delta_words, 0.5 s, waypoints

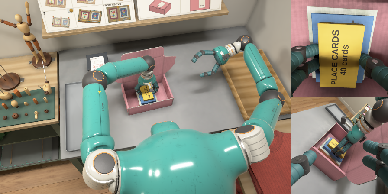R 259 924 726, -87 35 -34, -49 -65 58, 64, tips 0 -41 146, 12 40 147, -12 40 146. L 12 1109 706, 0 100 -1, -97 -1 -25, 50, tips 0 34 145, 12 -33 147, -12 -33 147. Base. Camera 1944, 0 85 52, 100 -1 0

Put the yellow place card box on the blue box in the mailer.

R right 0 tipaway 0 close 26t500515499i500487500m500487500 L right 0 tipaway 0 open 11t500506500i500494500m500494500 B499500500
